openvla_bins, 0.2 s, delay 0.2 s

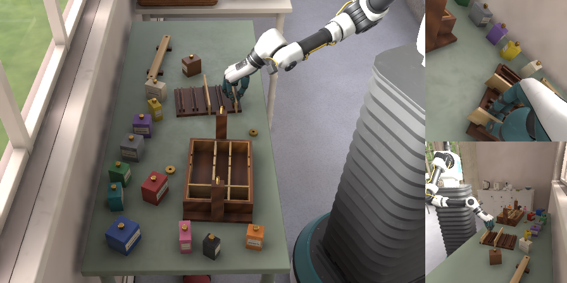R 75 -147 1549, -4 72 69, -99 5 -11, 1, tips 15 39 125, 24 54 126, 6 55 125, -10 40 64, -22 40 58. Base. Camera 1030, 0 -71 -70

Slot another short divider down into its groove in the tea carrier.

126 107 106 130 122 122 0 128 128 128 128 128 128 128 128 128 128 128 127 128 127 127 128 128 128
